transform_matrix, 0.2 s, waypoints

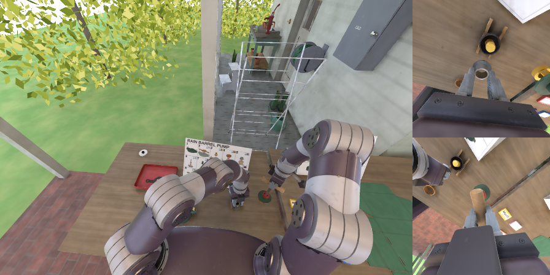R 395 -293 266, 0 0 -100, 84 -54 0, 23. L 348 -139 117, -19 -6 -98, 23 -97 1, 31. Base. Camera 25 4 959, 69 6 -72, 9 -100 0
right matrix: 0.541 0.841 0.000 0.395 0.841 -0.541 0.004 -0.293 0.003 -0.002 -1.000 0.266; gripper: 0.023
left matrix: 0.953 0.233 -0.191 0.348 0.226 -0.972 -0.058 -0.139 -0.199 0.013 -0.980 0.117; gripper: 0.031
base: 0.000 0.000 0.000

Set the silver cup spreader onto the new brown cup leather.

right matrix: 0.541 0.841 0.001 0.394 0.841 -0.541 0.002 -0.293 0.002 0.000 -1.000 0.268; gripper: 0.000
left matrix: 0.964 0.174 -0.203 0.285 0.170 -0.985 -0.040 -0.133 -0.207 0.004 -0.978 0.125; gripper: 0.000
